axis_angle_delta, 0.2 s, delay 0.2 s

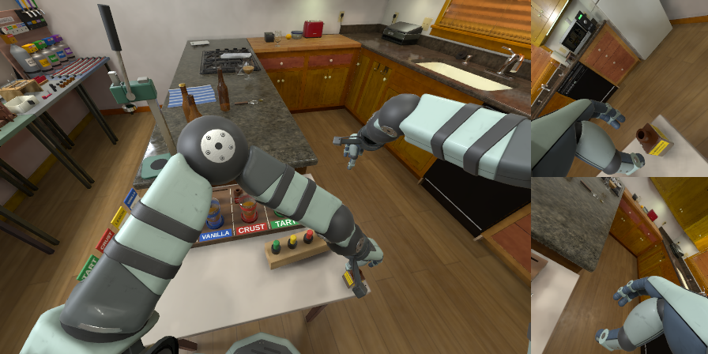R 637 -133 250, 0 1 -100, 100 1 0, 46, tips 12 10 104, 20 68 106, 6 68 106, -9 34 55. L 377 -181 115, -1 0 -100, -46 89 0, 49, tips 12 -8 105, 20 -70 105, 5 -70 105, -8 -34 55. Base. Camera 134 16 641, 68 16 -71, 22 -98 0

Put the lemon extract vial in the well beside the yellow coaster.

right position: 0.0 0.0 0.0; rotation: -0.94 -0.34 0.01 0.1; thumb: 0.0 0.0 0.0; index: 0.0 0.1 0.0; middle: 0.0 0.0 0.0; ring: 0.0 0.0 0.0
left position: -0.5 -1.1 -1.4; rotation: -0.91 -0.39 -0.12 0.1; gripper: 4.9; thumb: 0.0 0.0 0.0; index: 0.0 0.0 0.0; middle: 0.0 0.0 0.0; ring: 0.0 0.0 0.0
base: 0.0 0.0 0.0
